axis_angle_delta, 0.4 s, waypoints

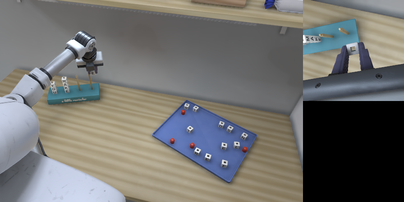R 862 299 190, 34 22 -91, 54 -84 0, 21. Base. Camera 91 -289 867, 69 26 -68, 36 -93 2

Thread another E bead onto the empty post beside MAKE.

position: -0.3 8.2 -0.9; rotation: 0.15 -0.23 -0.96 1.4; gripper: 0.0
